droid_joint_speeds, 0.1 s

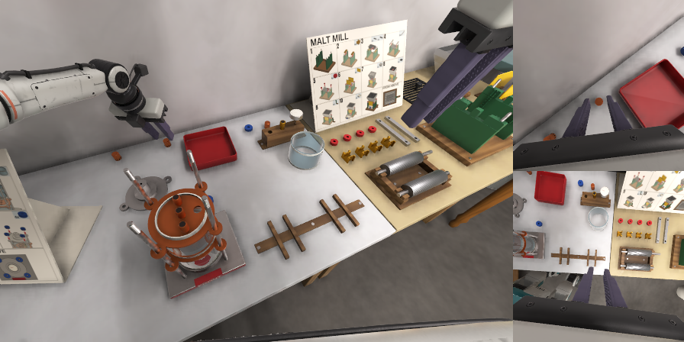R joints 139 60 -112 112 115 -95 34, 403 -279 319, 14 4 -99, 26 -96 0, 24. L joints 90 26 -113 49 102 -53 12, 700 262 48, 34 -6 -94, -17 -98 0, 40. Torso joints 379. Base. Head -4 51. Camera 146 -6 522, 63 -4 -78, -7 -100 0

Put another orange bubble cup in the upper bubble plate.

[0.01, 0.00, 0.00, 0.01, 0.00, 0.00, 0.00, 0.81, -0.15, -0.03, 0.03, -0.09, -0.04, 0.10, -0.03, 0.69, 0.000, 0.000, 0.000, 0.00, 0.00, 0.00]
